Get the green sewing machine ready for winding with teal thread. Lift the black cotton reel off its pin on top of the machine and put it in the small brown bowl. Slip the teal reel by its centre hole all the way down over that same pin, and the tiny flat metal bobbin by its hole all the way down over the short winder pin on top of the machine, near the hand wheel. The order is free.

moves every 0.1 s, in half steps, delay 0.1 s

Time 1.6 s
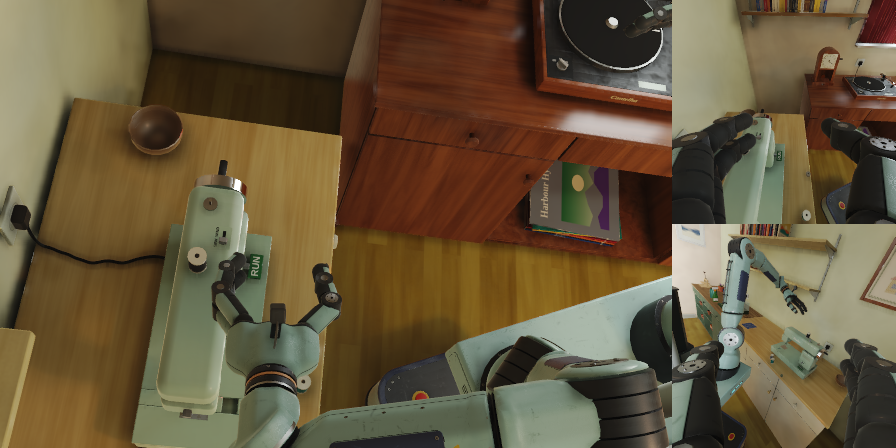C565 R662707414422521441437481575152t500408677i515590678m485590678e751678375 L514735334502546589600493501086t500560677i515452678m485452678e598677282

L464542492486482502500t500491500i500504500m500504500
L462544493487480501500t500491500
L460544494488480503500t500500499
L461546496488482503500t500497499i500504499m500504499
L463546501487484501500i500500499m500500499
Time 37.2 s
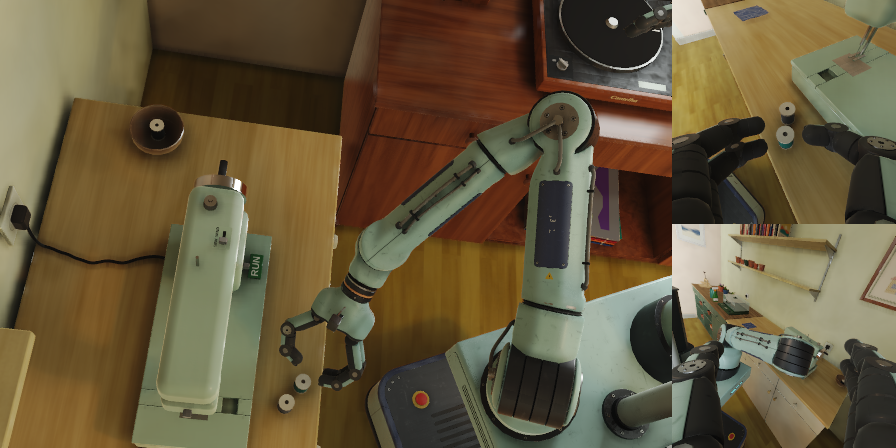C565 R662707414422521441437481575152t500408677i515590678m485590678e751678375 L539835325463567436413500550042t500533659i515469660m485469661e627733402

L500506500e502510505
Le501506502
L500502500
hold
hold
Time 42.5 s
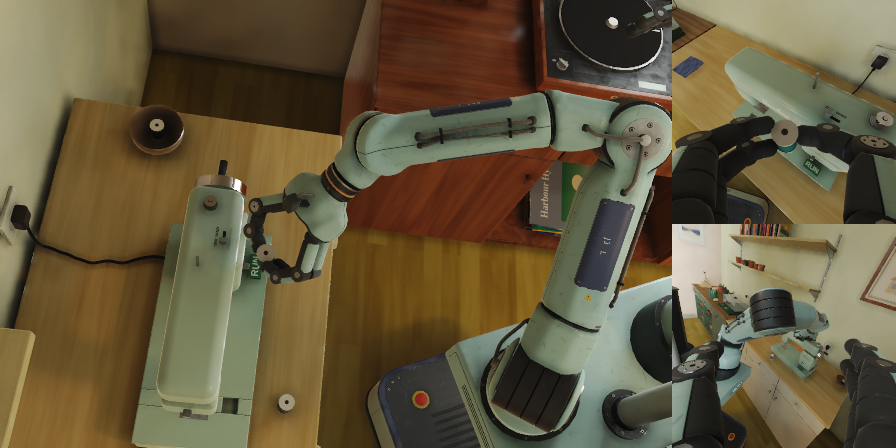C565 R662707414422521441437481575152t500408677i515590678m485590678e751678375 L512775358444572460443502582021t500524658i515481660m485481660e638707385

L450448529494502507500
L455468516
L462484504
L474496496
L482502495
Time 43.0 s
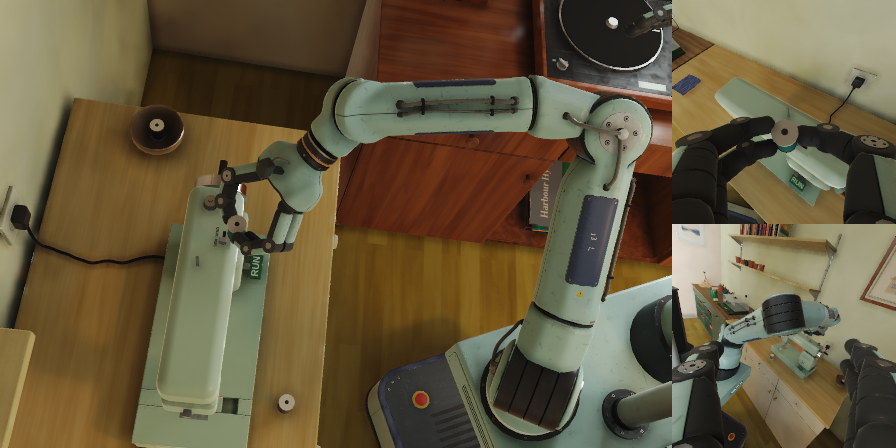C565 R662707414422521441437481575152t500408677i515590678m485590678e751678375 L500765363441569458445503583021t500524658i515481660m485481660e630709387

L489502496
L494502496
L497502497
hold
L497500499
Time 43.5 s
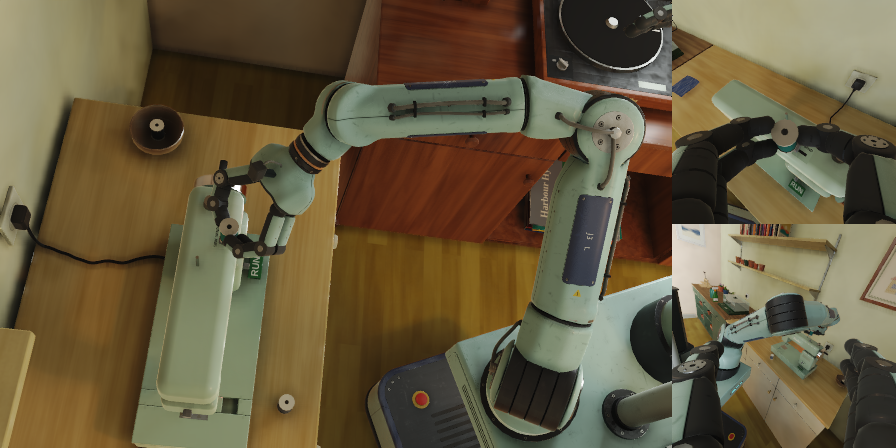C565 R662707414422521441437481575152t500408677i515590678m485590678e751678375 L498766362441569458445503583021t500524658i515481660m485481660e628708387

hold
L500500500t500494498i500506497
hold
hold
hold
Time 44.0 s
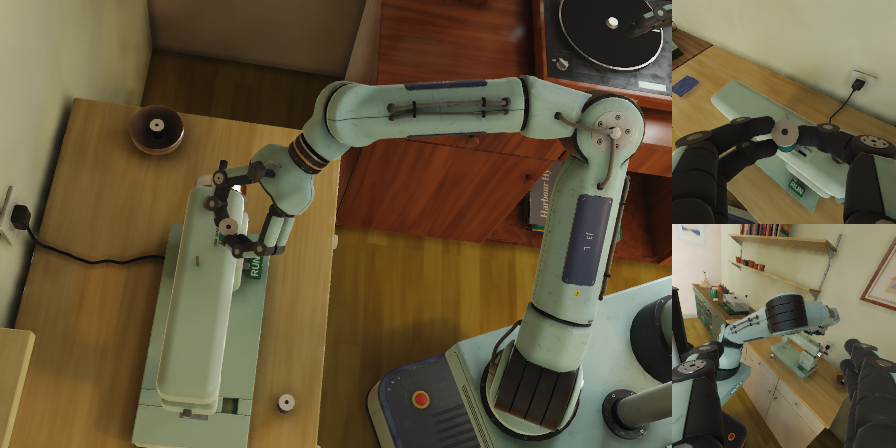C565 R662707414422521441437481575152t500408677i515590678m485590678e751678375 L498766362440569458445503583021t500524658i515481659m485481660e627708387

hold
L483500488
L465502476501500502500
L453506469
L450508468
L463512477
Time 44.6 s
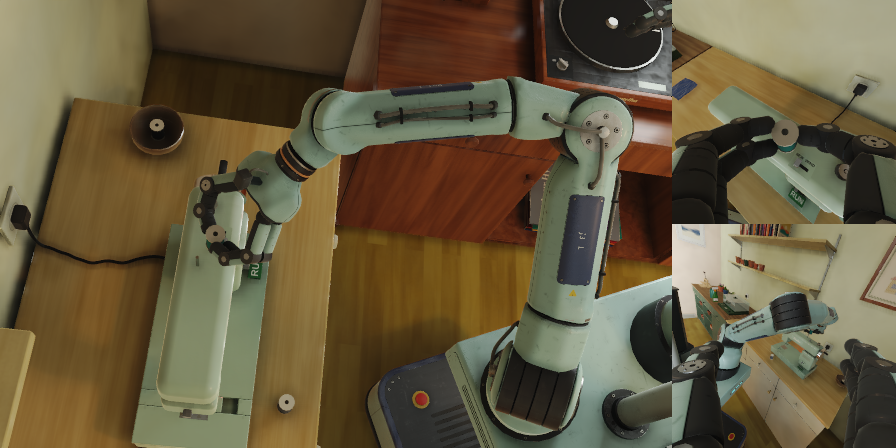C565 R662707414422521441437481575152t500408677i515590678m485590678e751678375 L492766358440569459445502583021t500524658i515481659m485481660e622708387

L479516488
L493512494
hold
hold
hold
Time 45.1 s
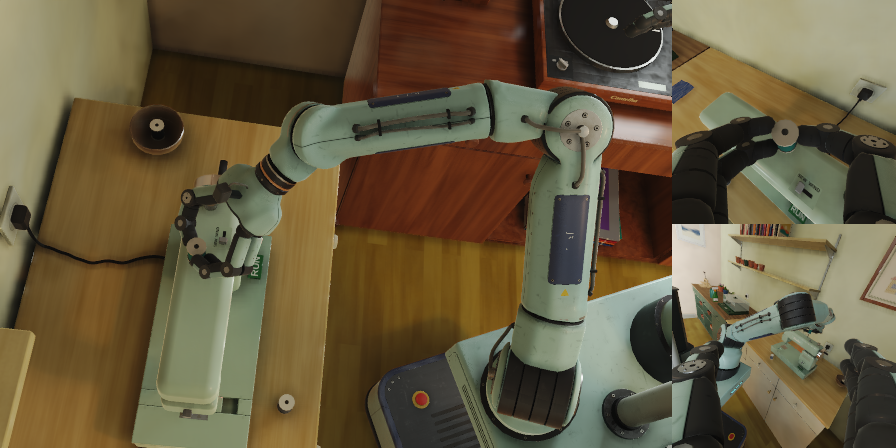C565 R662707414422521441437481575152t500408677i515590678m485590678e751678375 L486769355440568459445502583021t500524658i515481659m485481660e616708387

L500500500
L500502500
L500506500
L500510500
L500510500
L500510500
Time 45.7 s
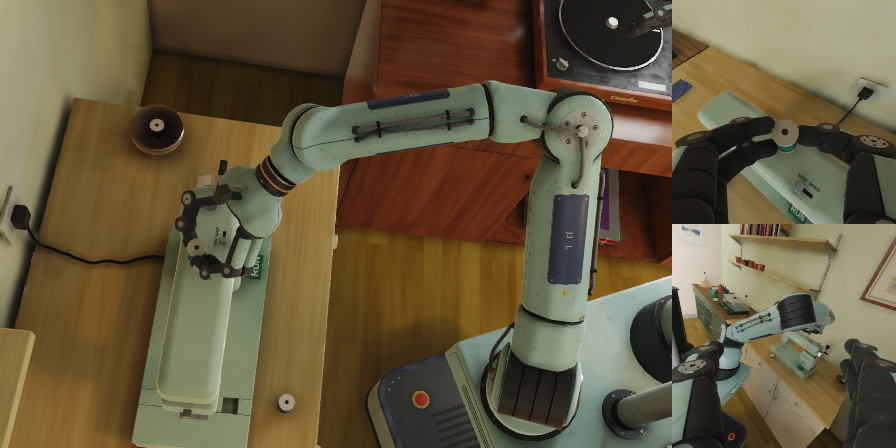C565 R662707414422521441437481575152t500408677i515590678m485590678e751678375 L486771355440568459445502583021t500524658i515481659m485481660e616708387

L500510500e498496496
L501512502e498496496
L501512502e498500501
L500510500e499504503
L500510500e499504503
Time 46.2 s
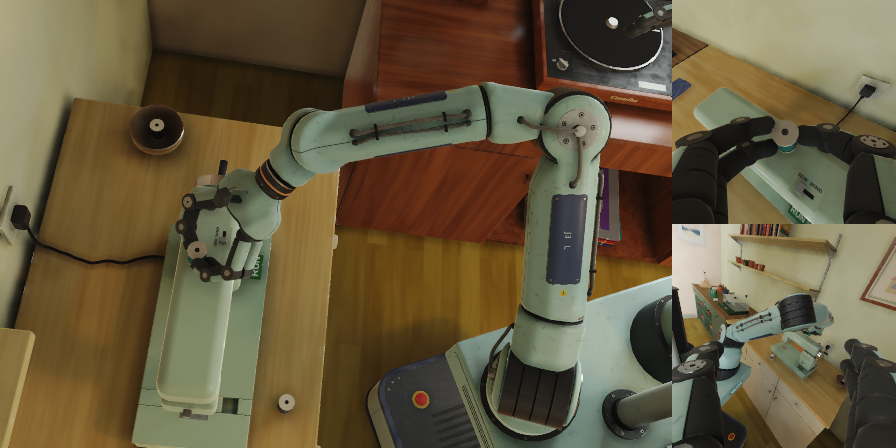C565 R662707414422521441437481575152t500408677i515590678m485590678e751678375 L486774355440568459445502583021t500524658i515481659m485481660e615708387

L500510500e499504503
L500510500e499504503
L500512500e499504503
L500512500e499504503
L500510500e499504503
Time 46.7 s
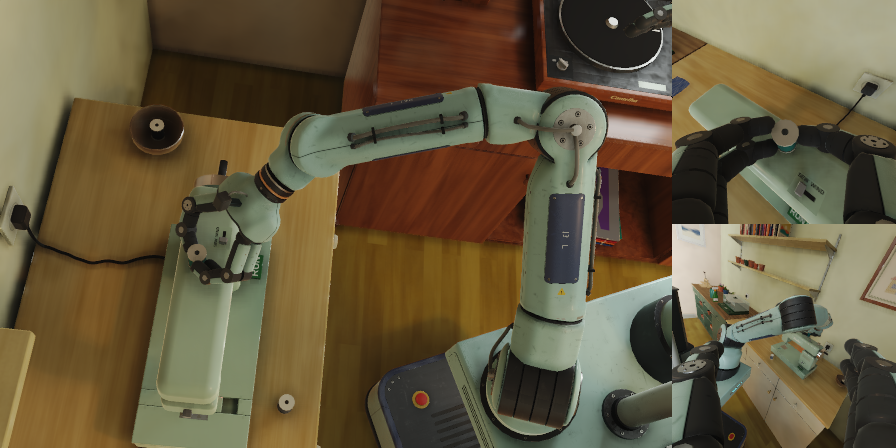C565 R662707414422521441437481575152t500408677i515590678m485590678e751679375 L486776355440568459445502583021t500524658i515481659m485481660e615709388

L500510500e499504503
L500510500e497502503
L502510499e497502503
Le499502503
L500502500
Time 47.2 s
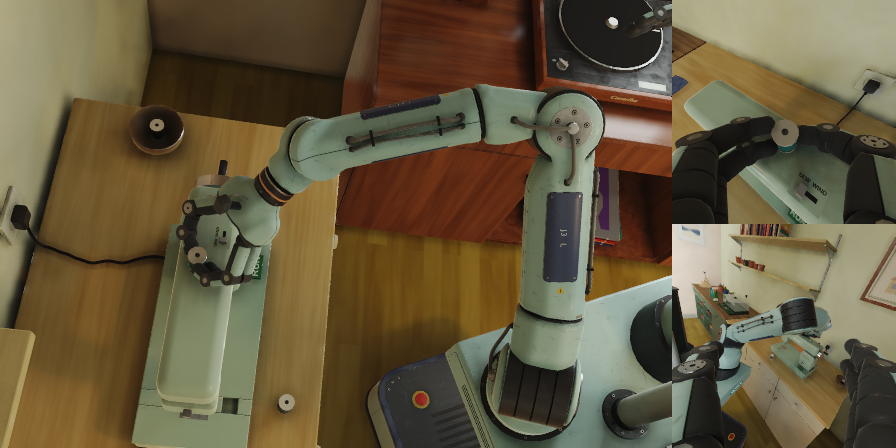C565 R662707414422521441437481575152t500408677i515590678m485590678e751678375 L486779355440568459445502583021t500524658i515481659m485481660e614710389

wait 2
L500504500t500497499i500503499m500503498
Lt500500501i500501500m500501500
L500502500t500501500i500499500m500499500
L500500500t500501500
L498498501i500499500m500499500
L500494500t500501500i500499500m500498500
L503484501t500505500i500494500m500494500
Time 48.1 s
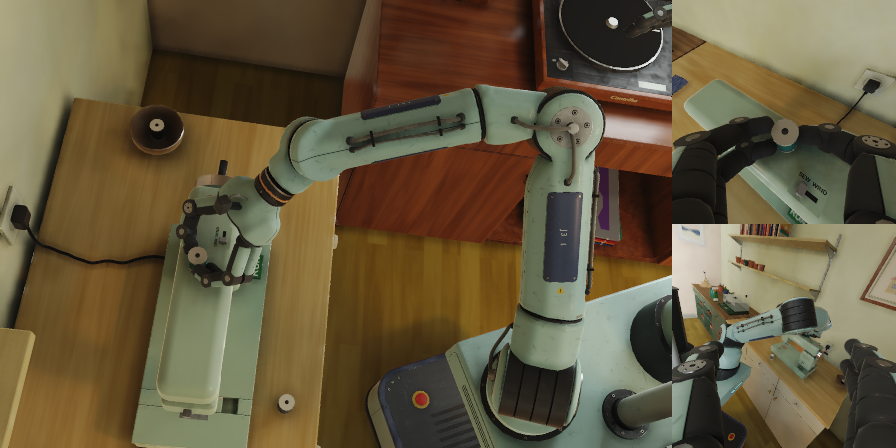C565 R662707414422521441437481575152t500408677i515590678m485590678e751678375 L486779355440569459445502583024t500526659i515479660m485480660e614710389

L509470505t500509501i500489500m500489500
L519450513t500507500i500491500m500491500
L530436522t500503500
L538434525
L538442525t500499500
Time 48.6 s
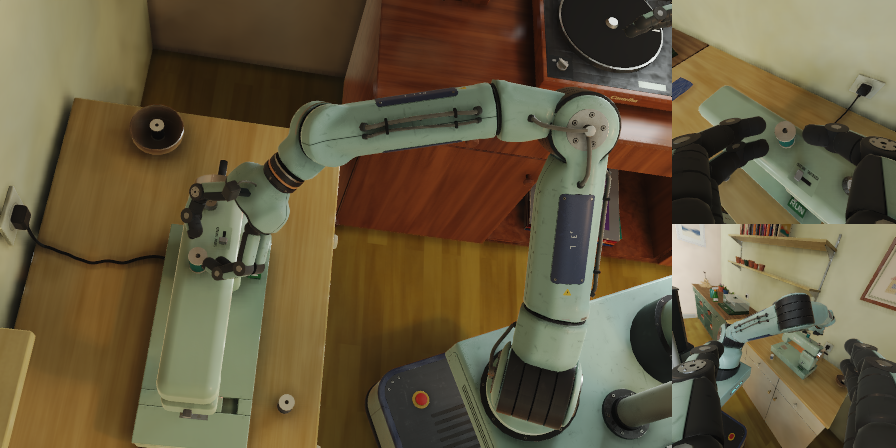C565 R662707414422521440437481575152t500408677i515590678m485590678e751678375 L490769358440569459445502583041t500534659i515470660m485470660e620708387

L531458521
L522470514
L513480509
L508486507
L506492504
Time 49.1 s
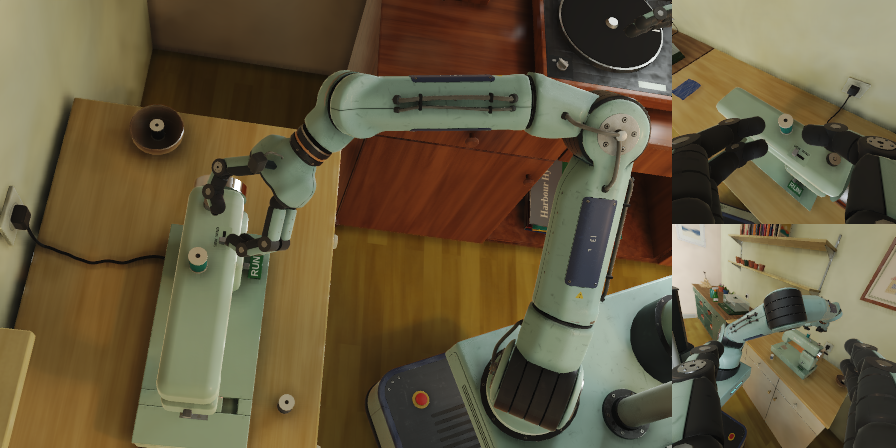C565 R662707414422521440437481575152t500408677i515590678m485590678e751678375 L498758362440568459445502583041t500533659i515469660m485469660e628706386

L503494503
L503496501
L503498501
hold
hold
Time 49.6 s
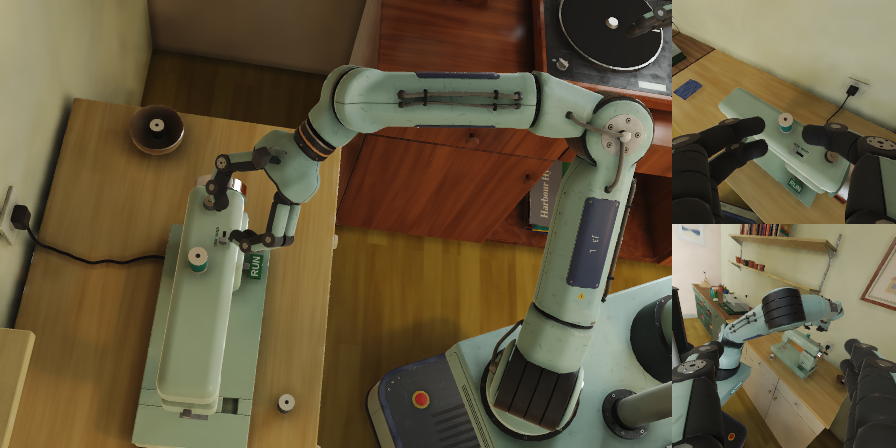C565 R662707414422521441437481575152t500408677i515590678m485590678e751678375 L499757363440568459445502583041t500533659i515469660m485469660e629706385

hold
hold
hold
hold
hold
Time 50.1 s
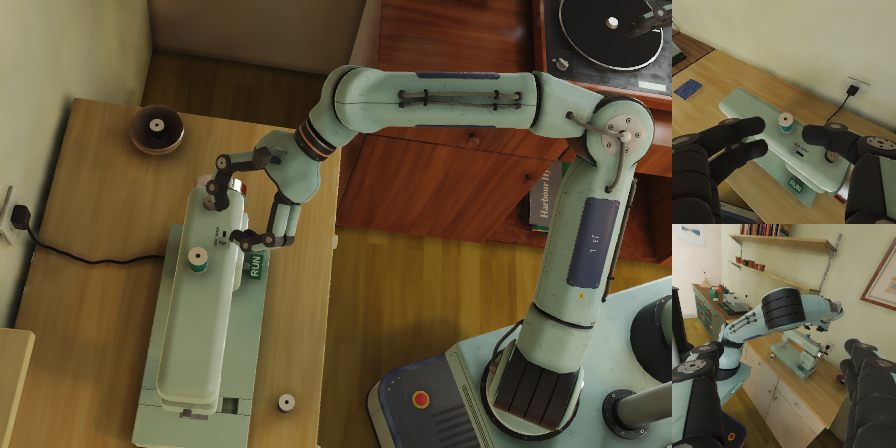C565 R662707414422521441437481575152t500408677i515590678m485590678e751678375 L499757363440568459445502583041t500533659i515469660m485469660e629706385

hold
hold
hold
hold
hold
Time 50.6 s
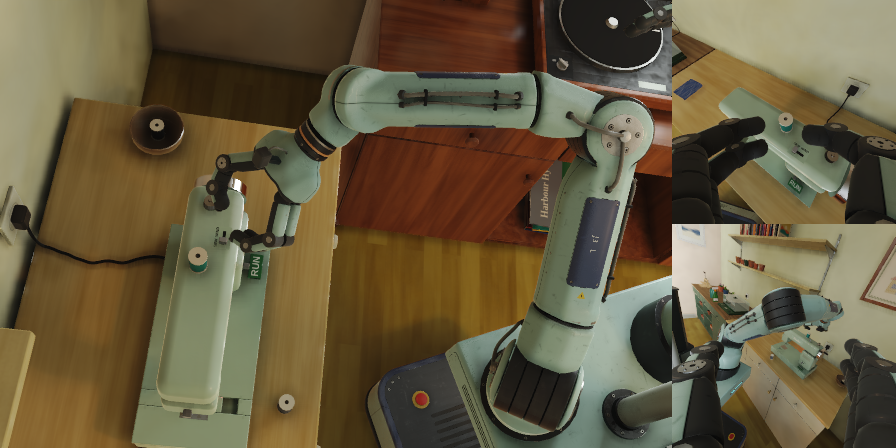C565 R662707414422521441437481575152t500408677i515590678m485590678e751678375 L499757363440568459445502583041t500533659i515469660m485469660e629706385

done
